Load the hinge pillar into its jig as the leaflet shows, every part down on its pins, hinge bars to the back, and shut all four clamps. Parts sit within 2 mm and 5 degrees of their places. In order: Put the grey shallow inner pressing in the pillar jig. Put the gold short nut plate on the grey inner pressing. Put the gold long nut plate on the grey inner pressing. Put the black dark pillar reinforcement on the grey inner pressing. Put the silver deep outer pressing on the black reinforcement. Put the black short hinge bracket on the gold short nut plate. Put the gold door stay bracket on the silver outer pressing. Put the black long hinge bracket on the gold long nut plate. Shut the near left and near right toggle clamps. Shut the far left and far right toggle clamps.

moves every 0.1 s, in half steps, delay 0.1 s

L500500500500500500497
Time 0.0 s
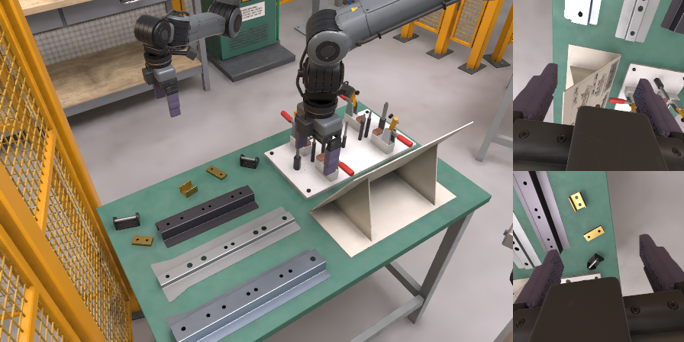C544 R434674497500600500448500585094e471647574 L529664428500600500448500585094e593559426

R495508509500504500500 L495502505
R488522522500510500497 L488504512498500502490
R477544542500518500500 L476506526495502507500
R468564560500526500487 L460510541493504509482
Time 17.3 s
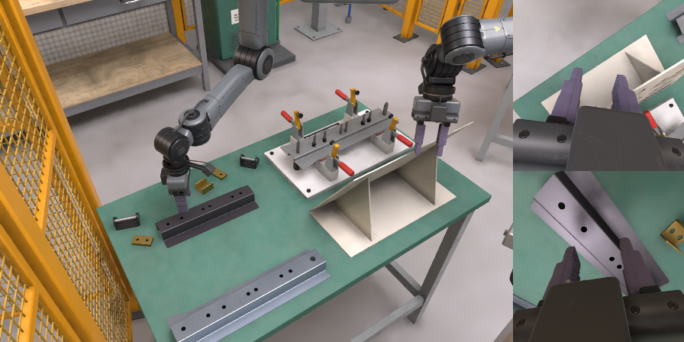C544 R440727452501600500500500600050e493656524 L599674443496592461402504520038e673599458

R394514435500514502500
R407516443498512502500
R436522458498508500500
R464526478500504500500
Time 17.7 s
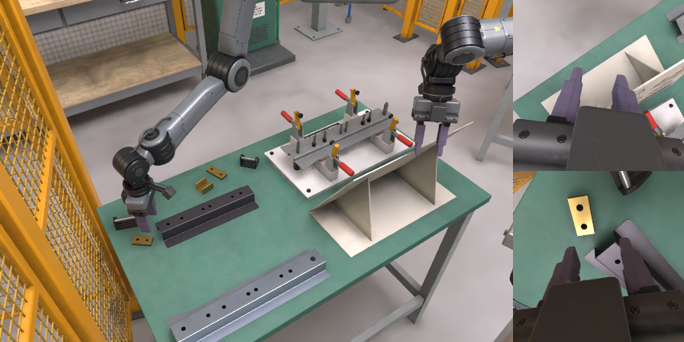C544 R417731438500600500509500600050e475650503 L599674442496592461402504520038e673599458

R486516492
hold
hold
hold
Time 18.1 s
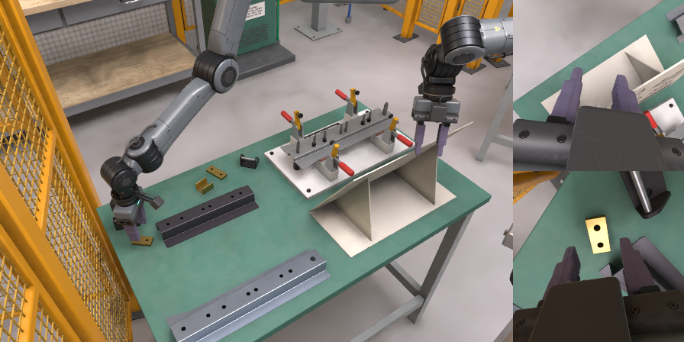C544 R412734435500600500511500599050e470647497 L599674443496592461402504520038e673599458

R500512498
R500528500500502500500
R500544500
R500550500
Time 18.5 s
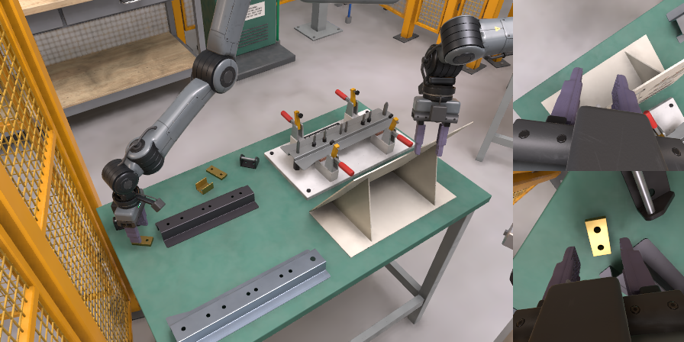C544 R413737435500600500512500599050e469646496 L599674443496592461402504520038e673599458

R500540500
R500526500498500502464
R500514500
R500506502500500500500
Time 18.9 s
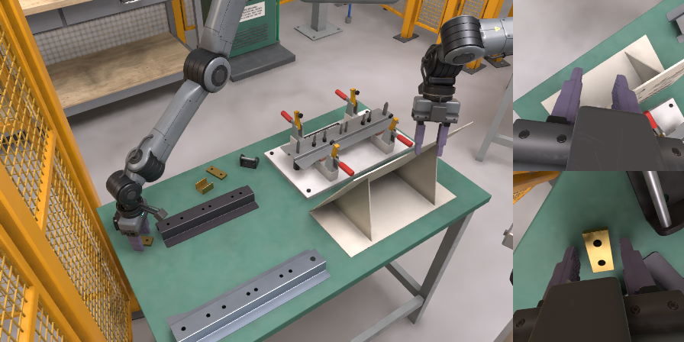C544 R413746435500600500512500599050e465642491 L599674443496592461402504520038e673599458

hold
hold
R502500500
hold
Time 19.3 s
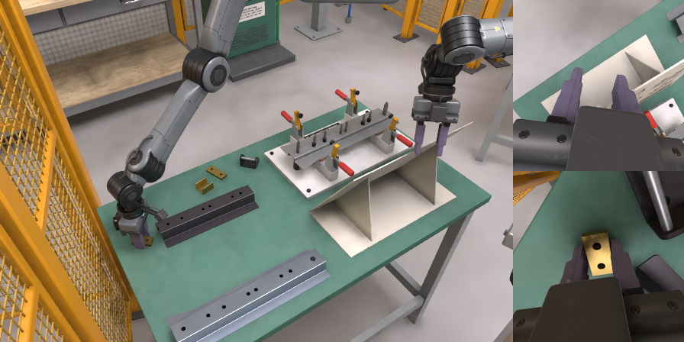C544 R412747435500600500512500599028e464642491 L599674443496592461402504520038e673599458

hold
hold
R500486500
R500470500
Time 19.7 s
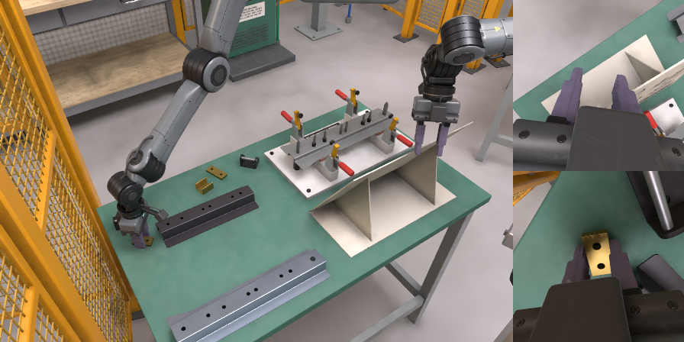C544 R413747435500600500512500599028e464642491 L599674443496592461402504520038e673599458

R500452500
R500438500
R500446500
R500464500
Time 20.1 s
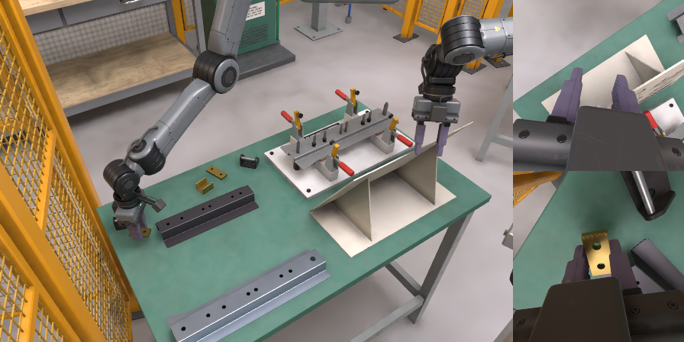C544 R413737435499600500512501599028e470647496 L599674443496592461402504520038e673599458

R500482500
hold
hold
R498500498
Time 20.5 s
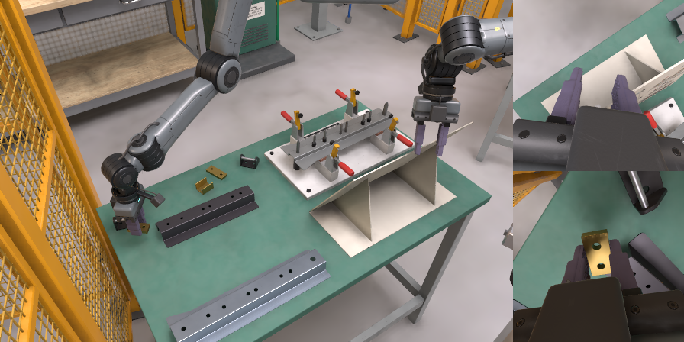C544 R413732435500600500512500599028e471648498 L599674443496592461402504520038e673599458

hold
hold
B492501500
B479503499
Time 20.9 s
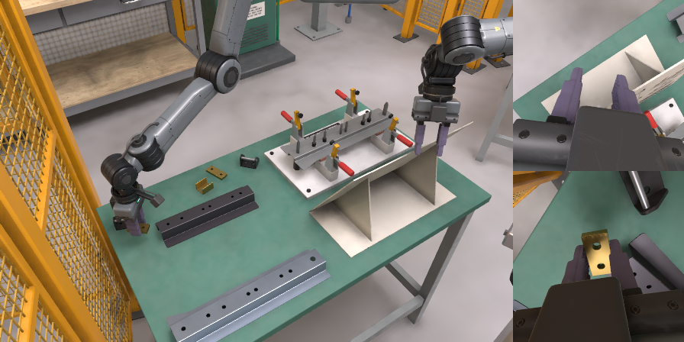C544 R413732435500600500512500599028e471648498 L599674443496592461402504520038e673599458

B465506499
B453508499
B446509498
B443509498
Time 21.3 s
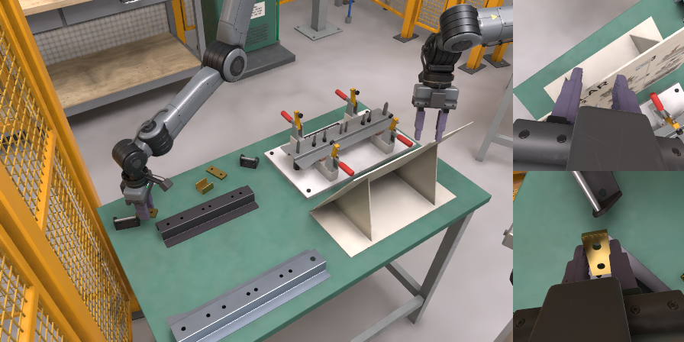C544 R417732452500600500512500599028e475648512 L603674459496592461402504520038e677599471

B445509498
B450509499
B460507499
B473504499
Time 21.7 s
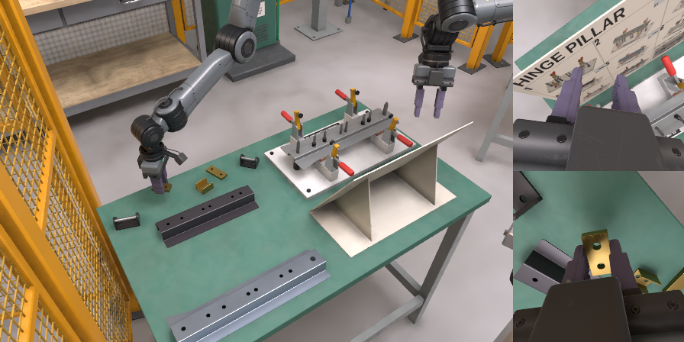C544 R422732474500600500513500599028e481648536 L609674480495592461402504521038e683599494

B487502499
hold
hold
hold
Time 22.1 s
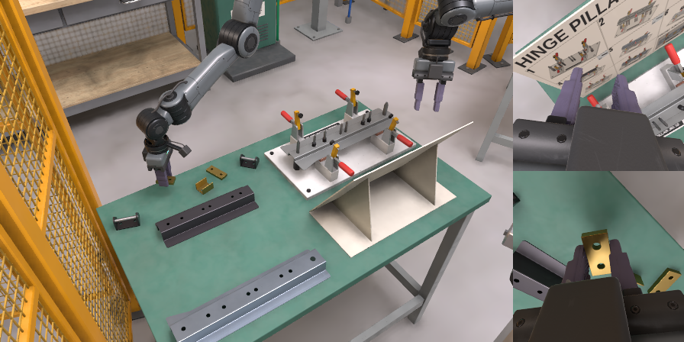C544 R424732481500600500513500599028e483648544 L611674487495592461402504521038e685599502

hold
hold
hold
R506476501
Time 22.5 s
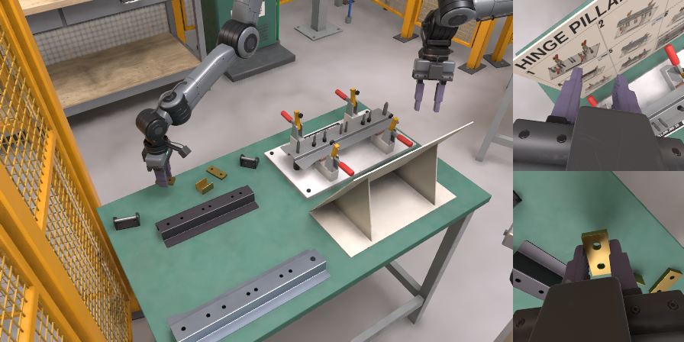C544 R424732481500600500513500599028e483648543 L611674487495592461402504521038e685599501

R521452503500498500500
R558450508500492500500
R598460516500488500500
R621474522502488500500
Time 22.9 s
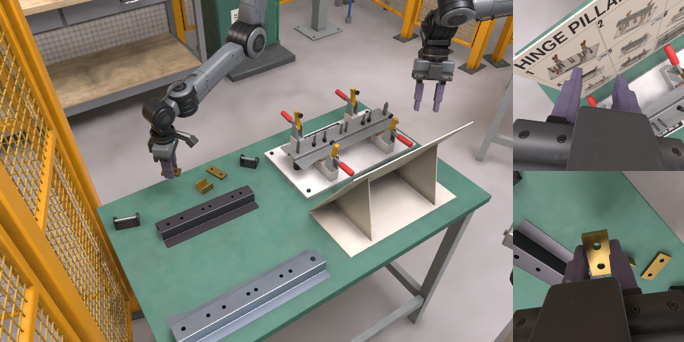C544 R433723482499600499509501600028e489651549 L610674487495592461402504521038e685599501

R626480523502486498500
R624482526500486498500
R624484528500486500500
R625484531502486500500
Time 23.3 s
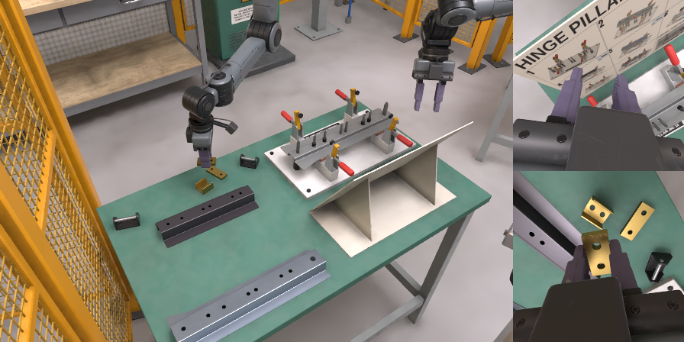C544 R457719487499600499500501600028e502656565 L610674487495592461402504521038e685599501

R623482532502486498500
R621484534500486498500
R622484536500486498500
R620482538500486498500
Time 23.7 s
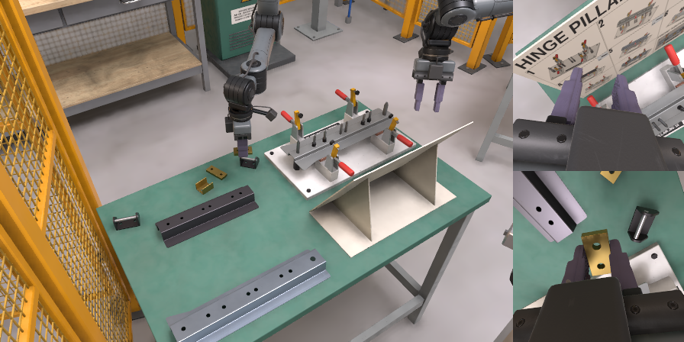C544 R488714495499600499488500599028e506656581 L611674487495592461402504521038e685599501

R619482541500486500500
R619484543502486500500
R617484545502486498500
R620482547500484498500
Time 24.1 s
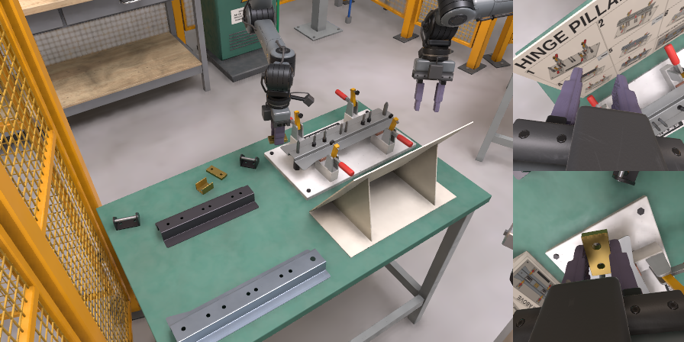C544 R514710504499600500478500597028e499654591 L610674487495592461402504521038e685599501

R618482549500484500500
R614482550500486500500e465498475
R612482552502486498500e480502469
R613482558502486498500e491506457
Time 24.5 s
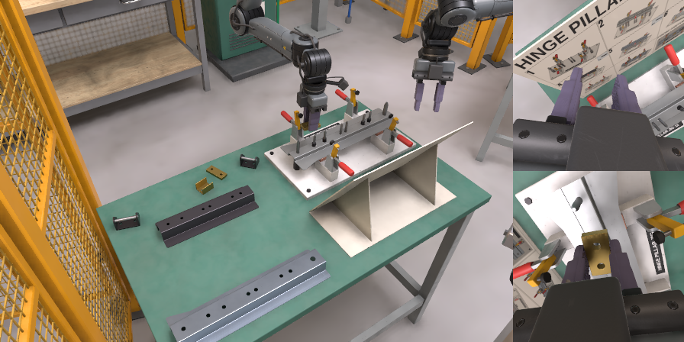C544 R540706515499600499467500594028e488653589 L610674487495592461402504521038e685599501

R613482558500486500500e501508447
R611482558500486500500e517508444
R612484560500486500500
R610488562500486500500
